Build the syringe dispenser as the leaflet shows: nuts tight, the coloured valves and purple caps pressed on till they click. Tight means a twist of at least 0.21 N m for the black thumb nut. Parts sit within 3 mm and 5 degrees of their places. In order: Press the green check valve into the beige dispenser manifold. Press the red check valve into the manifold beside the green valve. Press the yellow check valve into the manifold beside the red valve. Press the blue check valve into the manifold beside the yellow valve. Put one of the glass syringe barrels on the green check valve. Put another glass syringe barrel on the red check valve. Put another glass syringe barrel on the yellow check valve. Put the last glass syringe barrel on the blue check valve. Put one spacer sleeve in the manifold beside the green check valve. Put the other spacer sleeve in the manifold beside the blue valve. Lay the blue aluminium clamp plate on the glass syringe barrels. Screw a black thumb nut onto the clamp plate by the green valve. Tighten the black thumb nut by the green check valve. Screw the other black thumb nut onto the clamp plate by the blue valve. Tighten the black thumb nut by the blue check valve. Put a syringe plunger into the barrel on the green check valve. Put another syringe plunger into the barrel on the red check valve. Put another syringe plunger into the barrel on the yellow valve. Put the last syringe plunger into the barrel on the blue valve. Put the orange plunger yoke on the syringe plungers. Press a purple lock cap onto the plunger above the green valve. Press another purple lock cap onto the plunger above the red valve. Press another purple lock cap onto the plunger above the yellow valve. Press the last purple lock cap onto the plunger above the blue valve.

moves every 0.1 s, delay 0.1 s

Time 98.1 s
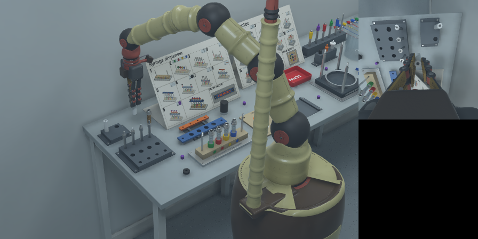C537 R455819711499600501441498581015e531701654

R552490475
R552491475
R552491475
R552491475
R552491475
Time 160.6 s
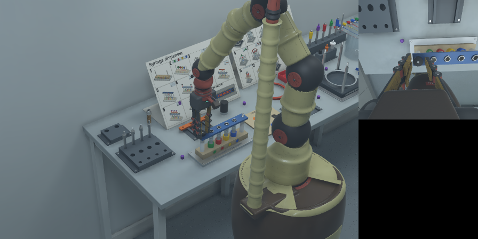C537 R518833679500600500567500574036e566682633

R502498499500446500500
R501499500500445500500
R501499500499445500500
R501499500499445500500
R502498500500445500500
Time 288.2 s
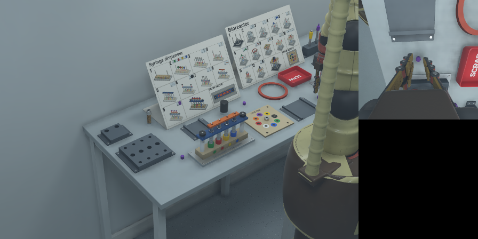C537 R658857784500600500441500581028e650707717

R498499498
hold
hold
hold
R502503500
R503508500
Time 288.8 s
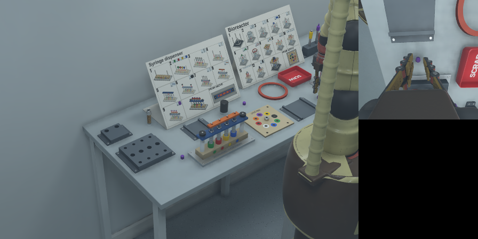C537 R657857783500600500441500581028e650707718

R502511500
R501509499
hold
hold
hold
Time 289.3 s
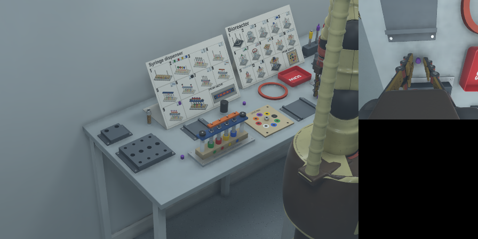C537 R658862784500600500441500581028e651709720

R499499499500500500472
hold
hold
hold
hold
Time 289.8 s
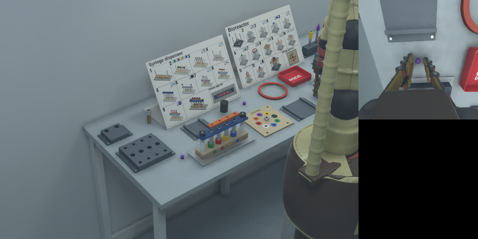C537 R658862784500600500441500581028e651710720

hold
hold
hold
hold
hold
R500498498
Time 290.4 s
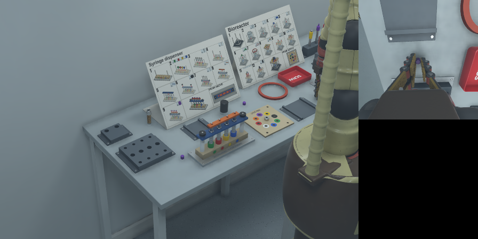C537 R658862784500600500441500581013e651710720

hold
hold
R500498499
hold
hold
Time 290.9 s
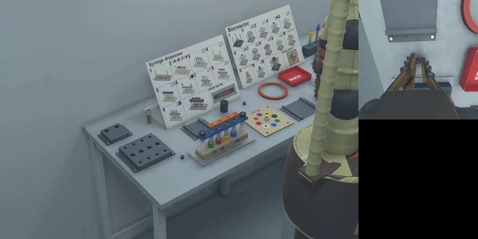C537 R658862784500600500441500581012e651710720

R499487498
R496474496
R488462490
R479460481
R470464475
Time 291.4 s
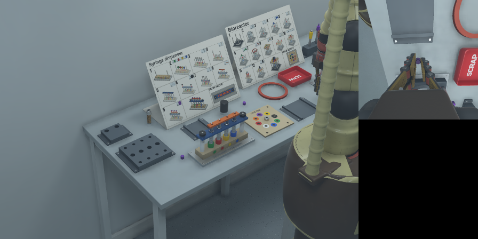C537 R654849780500600501441499581012e648701711

R463471471
R459479468
R458483467
R457485465
R457486465
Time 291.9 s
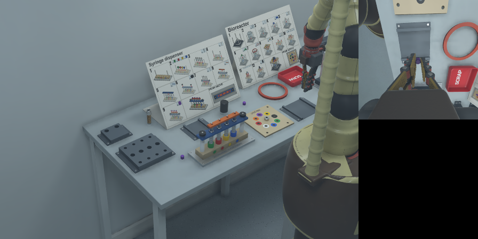C537 R633838765501600501441500581012e638690696

R457486464
R457487465
R457486465
R457487465
R457487465
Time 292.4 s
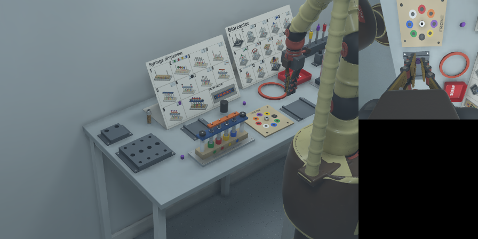C537 R610832747501600501441500581012e631684681

R457487466
R457486467
R457486466499500501500
R457486466
R457487466
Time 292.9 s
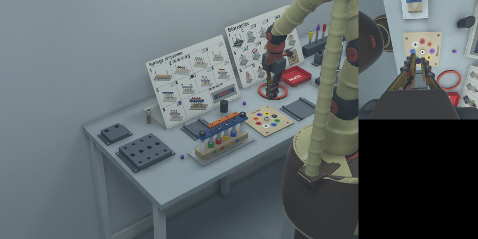C537 R587826730501600501441500581012e627681669

R458487466
R458487466
R457487466499500501500
R457487466
R458487466
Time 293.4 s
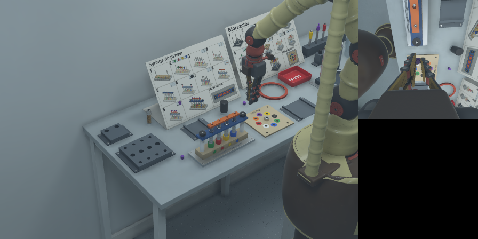C537 R565819713501600501441499581012e623679663

R458486467
R457486467
R457486466
R457487466
R458488467
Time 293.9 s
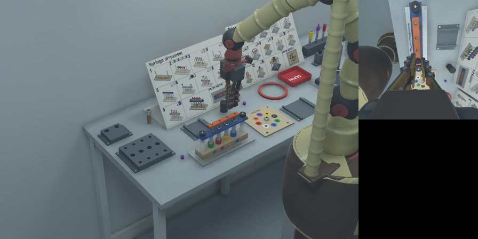C537 R542813696501600501441500581012e616680660

R461494469
R467502473
R478510482
R489513491
R497510497
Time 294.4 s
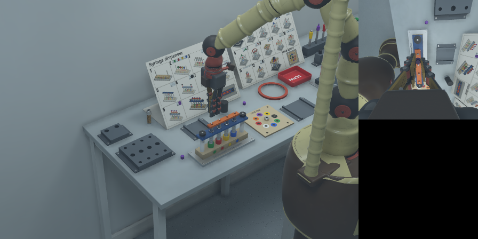C537 R527815685501600500441500581012e607682659

hold
hold
hold
hold
hold
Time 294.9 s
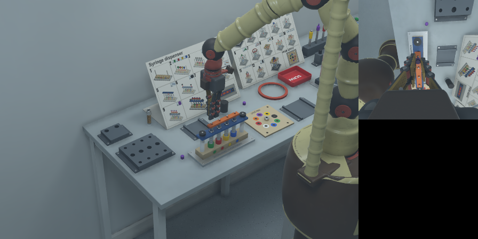C537 R527816685500600500441500581012e606683659

R502498500
R503498500
hold
hold
hold
R501505500
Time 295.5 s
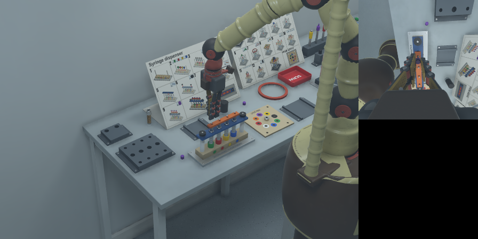C537 R528816685500600500441500581012e606683659

R502512500
R502515500
R502512500
R502509500
R502509499
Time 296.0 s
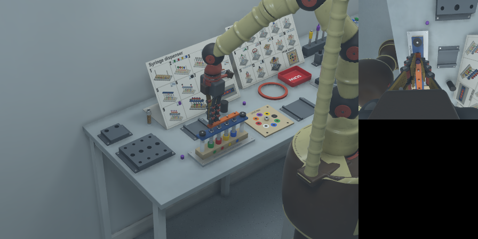C537 R527823685500600500441500581012e603685660

R502510499
R501510500
R502508500
hold
R503508499
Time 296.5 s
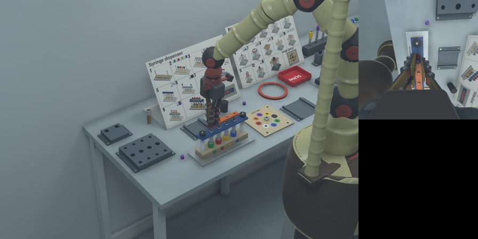C537 R527825685500600500441500581012e601686661

R503508499
hold
R504506499
R504501499
R503499499500500500516
hold
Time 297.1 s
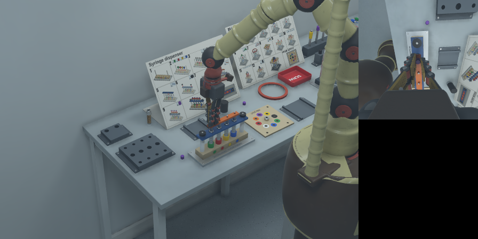C537 R527825685500600500441500581012e601686661

hold
hold
hold
hold
hold
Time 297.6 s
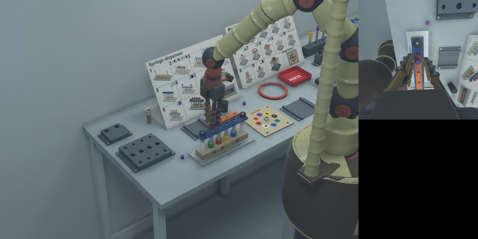C537 R527825685500600500441500581028e601686661

hold
R501487500
R498478499
R487477496500503500500
R476488492500506500500
R462502489500511500500
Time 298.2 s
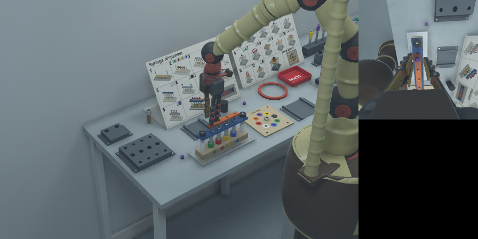C537 R524818684500600500444500583028e601684660

R454515488500515500500
R456527488500517500500
R463536490500518501500
R476545492500516501500
R485550495500513501500
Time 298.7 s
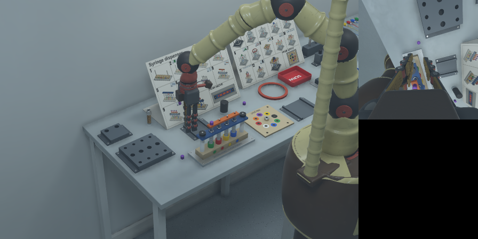C537 R504828679501600500465500594028e584694661

R494552497
R499549499500503502500
R501538500
R503525500
R502511500
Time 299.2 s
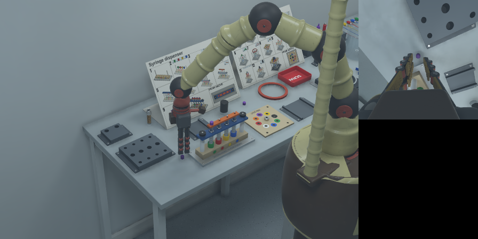C537 R499855678501600500477500597028e568709663

hold
hold
hold
R502499500
hold
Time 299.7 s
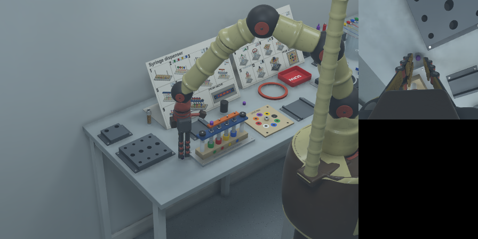C537 R499857678500600500477500597028e568710663

hold
R502498500
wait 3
R501504499
R500509499
R500511499
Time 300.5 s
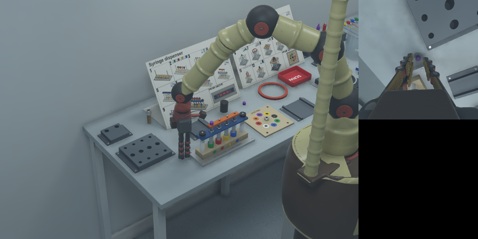C537 R499859677500600500477500597028e567711663

R500508500
R501504500
hold
hold
R502498499500500500472
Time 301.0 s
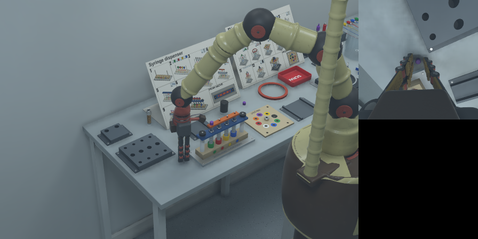C537 R499862678500600500477500597028e566713663

hold
R501498500
hold
hold
hold
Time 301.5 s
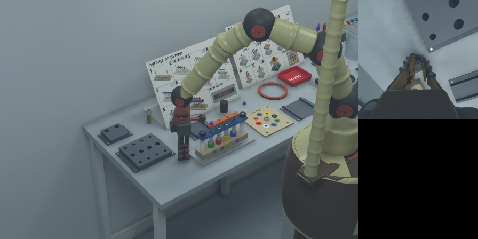C537 R499862678500600500477500597013e566713663

hold
hold
hold
hold
hold
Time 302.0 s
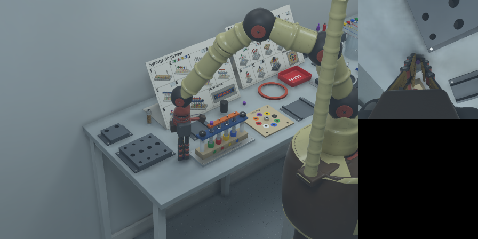C537 R499862678500600500477500597012e566713663

hold
hold
hold
R501497499
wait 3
R501487500
R501474500
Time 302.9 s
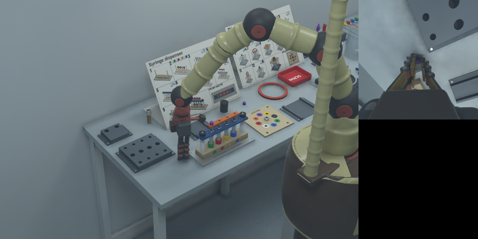C537 R499861677500600500477500597012e566712663

R502459501
R505451501500499500500
R509446503500496500500
R514446505500493499500
R523450507500490499500
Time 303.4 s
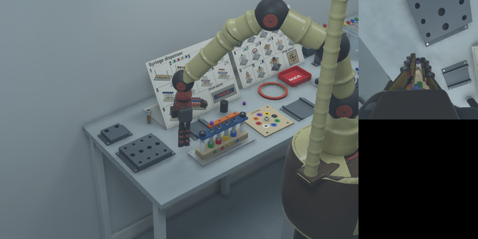C537 R500842678499600500475499597012e576701662

R530453510500488499500
R537459513500487499500
R542465515500486499500
R546470515500487499500
R546474516500488499500
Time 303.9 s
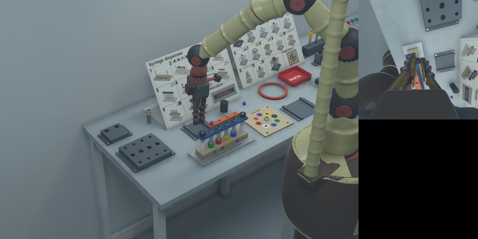C537 R518818684499600500453499588012e601684660

R543482515500490499500
R536491512500493498500
R525503508500496498500
R513510504
R506509501500499499500
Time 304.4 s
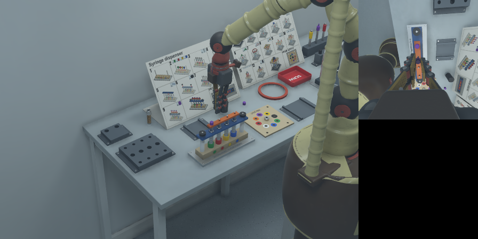C537 R535814690500600500442500581012e612681660

hold
hold
R503498500
hold
hold
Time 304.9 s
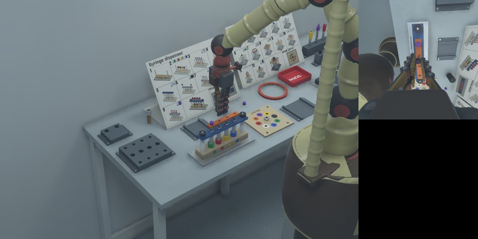C537 R536816690500600500441500581012e612681660

hold
R501499500
hold
hold
hold
R501505501
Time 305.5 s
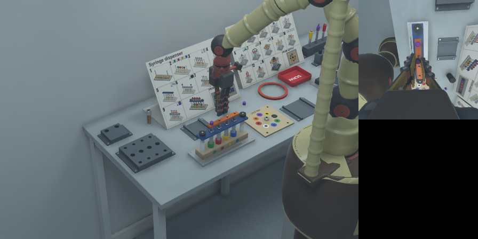C537 R536816690500600500441500581012e611681660

R501512501
R501515501
R501513501
R502511501
R502509500
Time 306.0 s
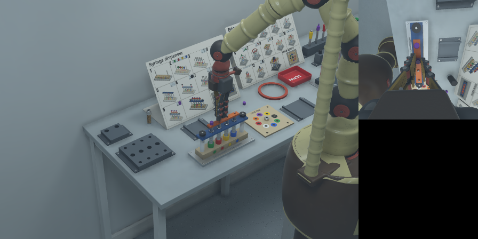C537 R536823691501600500441501581012e607683662

R502509499
R502510499
R503509499
R503508499500500500500
hold
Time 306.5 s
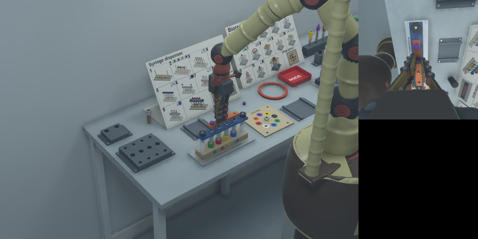C537 R535825691500600500441499581012e606684662

hold
R503503499
R503500499500500500516
R503499499
hold
hold
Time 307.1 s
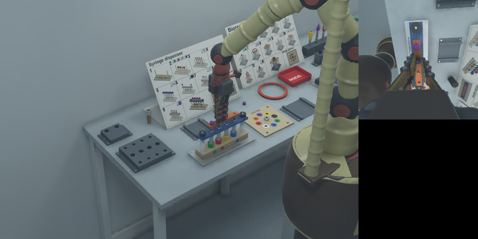C537 R535825691500600500441500581013e606684662

hold
hold
hold
hold
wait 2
R502487501
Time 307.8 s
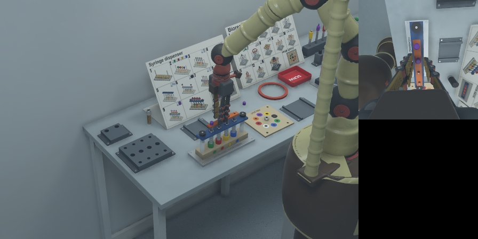C537 R536825691500600500441500581028e606684662

R503478504
R506476513
R512485523
R516497536
R519508545
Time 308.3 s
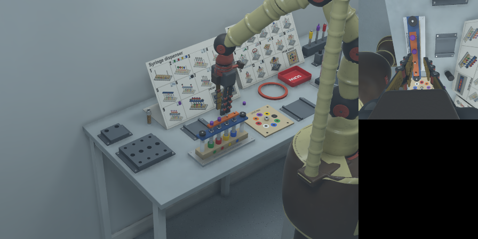C537 R539817698500600500441500581028e611682662

R521514548
R522515548
R522515548
R522516548
R522516548
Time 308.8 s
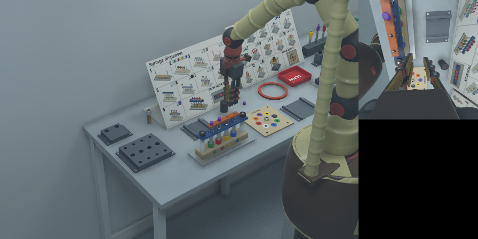C537 R550826725499600499441500581028e609686676

R522516549
R522515549
R522516549
R522517549
R521519548
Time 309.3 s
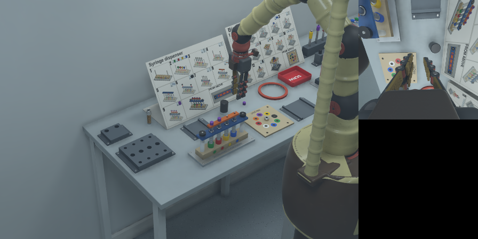C537 R561835751500600499441500581028e608693692

R520523546
R519528542
R516533534
R512536525501500500500
R507531513
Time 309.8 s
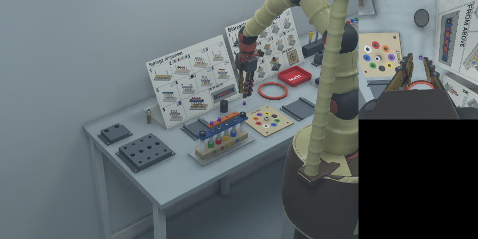C537 R570850771500600499441500581028e606705709

R503523505
R501512500
hold
hold
hold
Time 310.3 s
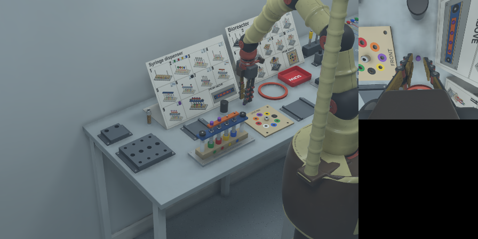C537 R570857772500600500441500581028e605709712

hold
hold
hold
R500498499
hold
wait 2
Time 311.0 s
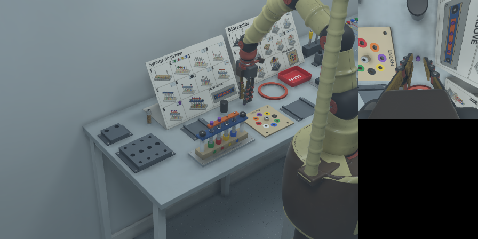C537 R570857772500600500441500581028e605709712

R501504500
R502509499
R502511499
R501508500
R501504500500500500500
hold
